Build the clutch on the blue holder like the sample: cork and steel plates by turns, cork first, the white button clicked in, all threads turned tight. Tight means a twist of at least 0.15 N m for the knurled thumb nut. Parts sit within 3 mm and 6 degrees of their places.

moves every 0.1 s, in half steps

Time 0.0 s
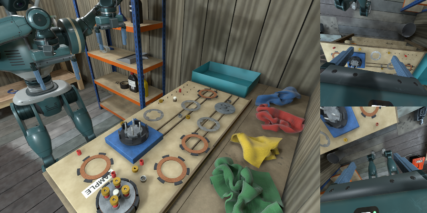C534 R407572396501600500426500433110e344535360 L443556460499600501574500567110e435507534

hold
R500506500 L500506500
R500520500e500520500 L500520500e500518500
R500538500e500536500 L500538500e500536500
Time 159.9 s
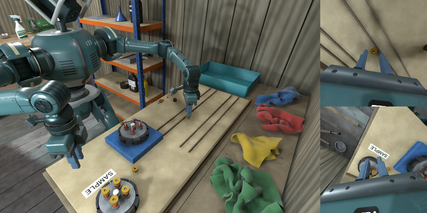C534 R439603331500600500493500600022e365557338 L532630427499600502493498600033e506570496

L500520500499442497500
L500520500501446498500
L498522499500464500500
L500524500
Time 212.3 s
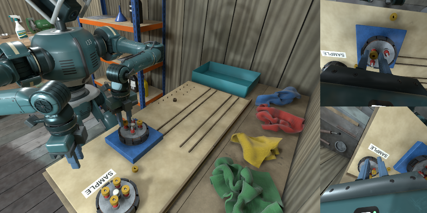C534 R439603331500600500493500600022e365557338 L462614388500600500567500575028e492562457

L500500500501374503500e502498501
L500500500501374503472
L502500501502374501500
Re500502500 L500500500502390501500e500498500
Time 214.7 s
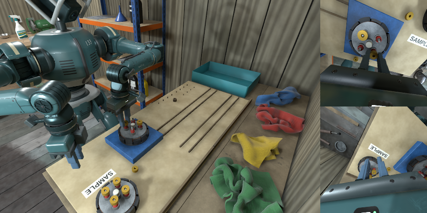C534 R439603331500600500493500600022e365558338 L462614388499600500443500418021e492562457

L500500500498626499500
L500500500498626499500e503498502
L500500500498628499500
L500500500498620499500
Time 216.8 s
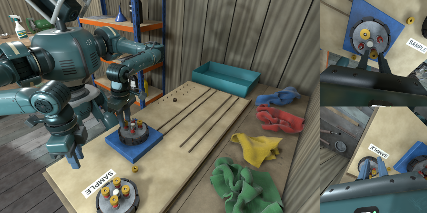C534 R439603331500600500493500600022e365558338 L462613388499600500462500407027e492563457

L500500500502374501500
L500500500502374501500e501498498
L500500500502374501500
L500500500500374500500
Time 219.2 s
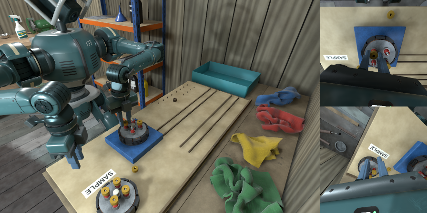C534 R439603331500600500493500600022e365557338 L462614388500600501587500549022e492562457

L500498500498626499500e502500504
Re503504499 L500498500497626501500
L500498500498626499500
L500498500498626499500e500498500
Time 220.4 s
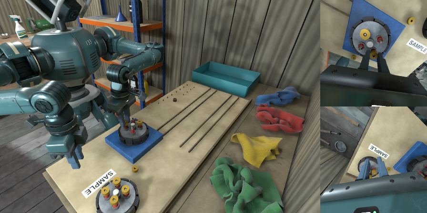C534 R439603331500600500493500600022e365557338 L462614388499600501443500418021e492563457

L500498500497626498500
L500498500498626499500
L500498500498626499500
L500498500498618499500e503496502
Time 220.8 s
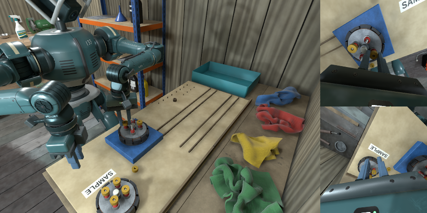C534 R439603331500600500493500600022e365557338 L462614388500600500400500493021e492563457

L500498500500576500500
L500496500500532500500
hold
hold
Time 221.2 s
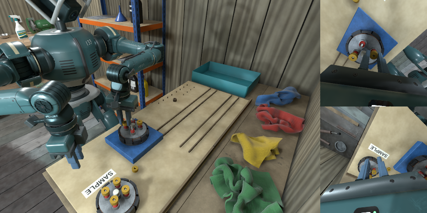C534 R439603331500600500493500600022e365557338 L462614388500600500404500527021e492562457

hold
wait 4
L500494500500450500510
L500494500500400500506
L500498500501376503500e502498501
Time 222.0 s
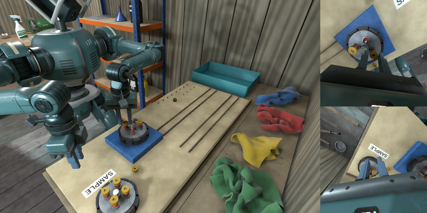C534 R439603331500600500493500600022e365557338 L462613388500600500400500494027e492562457

L500504500501374503500
L502502501502374501500
L499500502502374501500e501500498
L500500500502374501500
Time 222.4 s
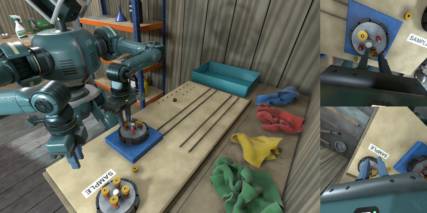C534 R439603331500600500493500600022e365557338 L462613388500600500452499412027e492562457

L500500500502374501500e500496500
L500500500502374501500
L500500500502374501500
L500502500501372503500e502500501
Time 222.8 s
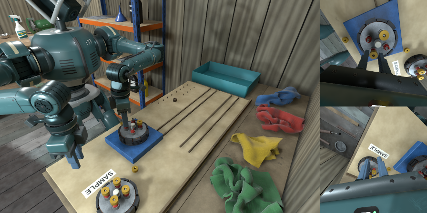C534 R439603331500600500493500600022e365557338 L462613388500600500527500404027e492562457

L500500500501372503500
L500500500502374501500
Re500502500 L500500500502374501500e498496499
L500500500502374501500
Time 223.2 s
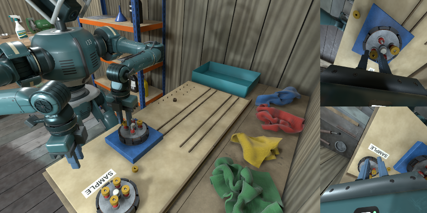C534 R439603331500600500493500600022e365557338 L462613388500600500596500473027e492562457

L500498500502374501500
L500500500502376501500e501500503
L500500500502374501500
L500500500500374500500e501494503
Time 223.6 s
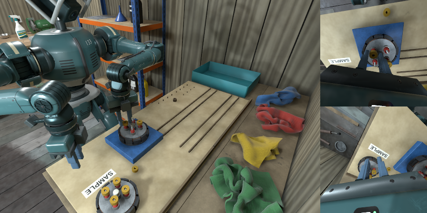C534 R439603331500600500493500600022e365557338 L462613388500600500588500548027e492562457

L498500499499374502500
L500500500501374503500
L500498500501374503472e500496500
L500500500502374501500
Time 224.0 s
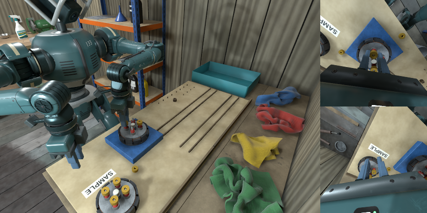C534 R439603331500600500493500600022e365558338 L462613388499600500517500599022e492561457

L500500500502390501500
L500500500500472500500
L500500500500564500500
L500500500498616499500e499498497
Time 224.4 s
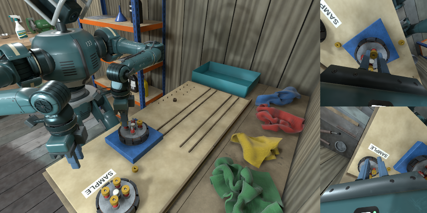C534 R439603331500600500493500600022e365558338 L462613388499600500505500600021e492562457

L500500500498626499500
L500500500498626499500
L500500500498626499500
Re502500501 L500500500498626499500e502498501
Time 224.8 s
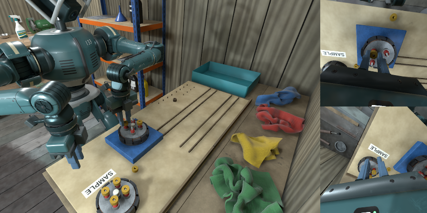C534 R439603331500600500493500600022e365557338 L462613388499600501581500558021e492562457

L500500500497626498500
L500500500497626498500
L500500500498626499500e500496500
L500500500498626499500
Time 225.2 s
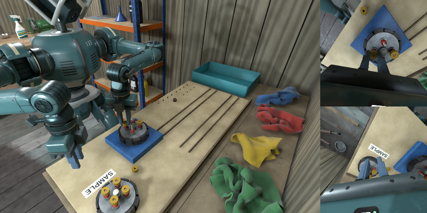C534 R439603331500600500493500600022e365557338 L462613388499600500596501473021e492562457

L500500500498626499500
L500500500499626497500
L500500500498626496500e500498500
L500500500497626498500
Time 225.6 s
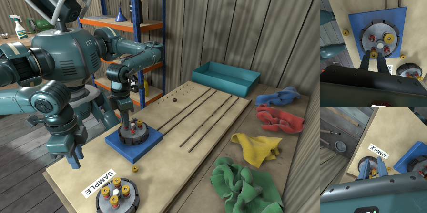C534 R439603331500600500493500600022e365556338 L462613388499600500539501408021e492562457

L500500500498626499500
L500500500498626499500
L500500500497626498500e503498502
Re503510499 L500500500497626498500
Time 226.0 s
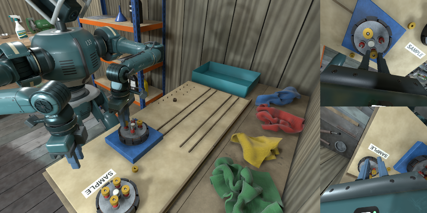C534 R439603331500600500493500600022e365556338 L462613388500600500453500412021e492562457

L500500500498626499500
L500500500498626499500
L500500500498626499500e503498502
L500498500498626499500
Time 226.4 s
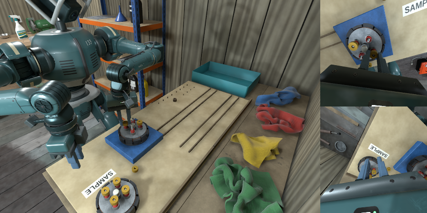C534 R439603331500600500493500600022e365558338 L462613388500600500402500482021e492562457

L500498500498618499500
L500498500498576499500
L500498500498532499500
hold
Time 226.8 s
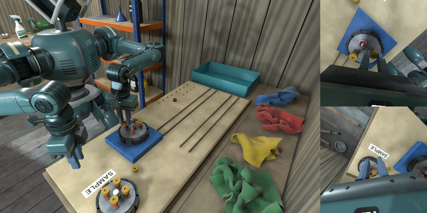C534 R439603331500600500493500600022e365557338 L462613388499600500404499527021e492563457

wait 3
L500500500
hold
hold
L500500500500500500510
L500500500500500500507
hold
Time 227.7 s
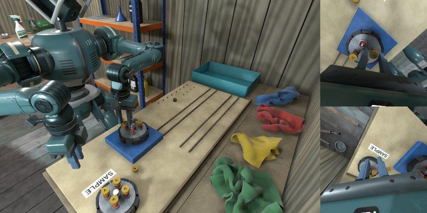C534 R439603331500600500493500600022e365557338 L462613388499600500404499527031e492563457

hold
L500502500500476500500
L500500500500434500500e502496501
L500500500502402501500
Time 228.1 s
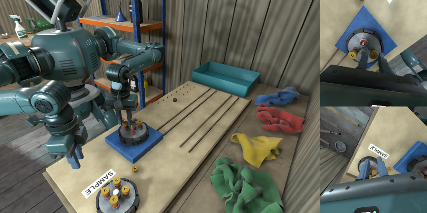C534 R439603331500600500493500600022e365557338 L462613388499600500401499515028e492563457

L500500500502392501500
L500500500501390503500e502498501
L500500500500390500500
L500500500500390500500
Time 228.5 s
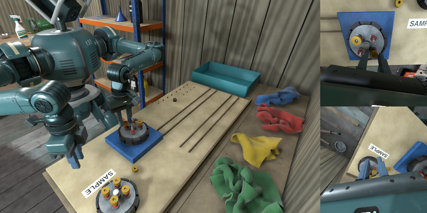C534 R439603331500600500493500600022e365557338 L462613388499600500424499435028e492562457

L498500499502390501500e499500497
L500500500502388501500
L500500500502388501500
L500500500500390500500e502498501
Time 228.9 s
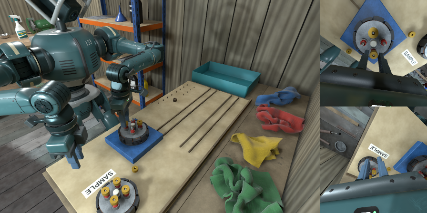C534 R439603331500600500493500600022e365557338 L462613388499600500493500400028e492563457

L502500501500390500500
L502500501502390501500
L500500500501390503500e502498501
L498500499501388503500
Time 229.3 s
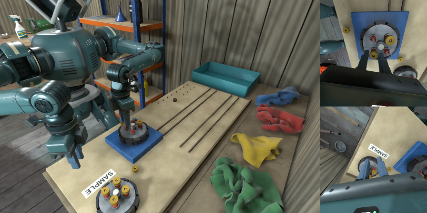C534 R439603331500600500493500600022e365557338 L462613388499600500565500424028e492562457

L500500500502390501500
L500500500502414501500
L500500500500454500500
L500500500
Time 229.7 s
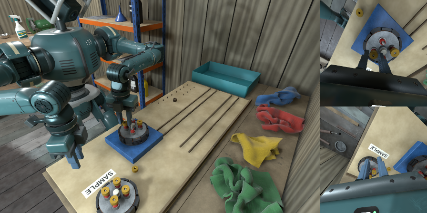C534 R439603331500600500493500600022e365557338 L462613388499600500596501472028e492563457

hold
L500500500500502500472
hold
hold
